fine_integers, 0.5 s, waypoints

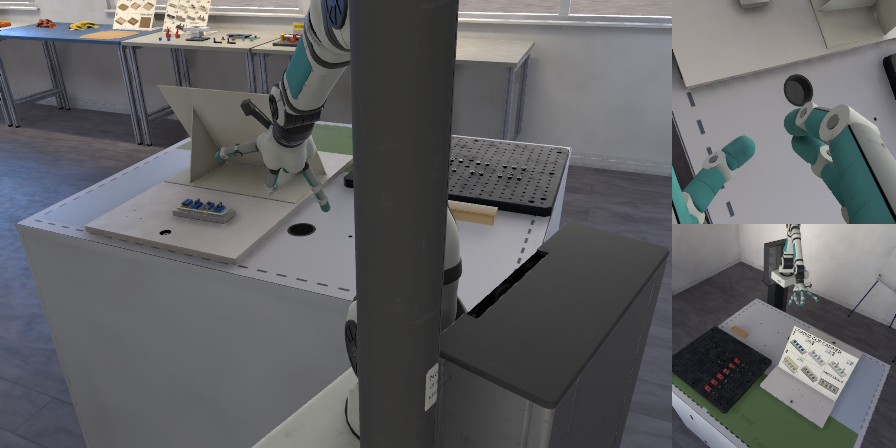R 578 -295 196, 60 -36 -72, -69 -69 -23, 150, tips 0 -118 127, 13 -4 147, 8 11 147, -69 95 129, -29 -10 146. Base. Camera -232 428 624, 60 -65 -45, -75 -66 -4
57759,-29523,19558,25757,-12054,11523,15017,0,-11837,12672,1338,-422,14679,802,1142,14699,-6869,9462,12950,-2891,-970,14638,0,0,0

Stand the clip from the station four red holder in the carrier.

57644,-29566,19606,25757,-12049,11535,15079,0,-11847,12662,1326,-429,14680,801,1127,14700,-6880,9504,12882,-2897,-985,14648,-12484,-5017,611
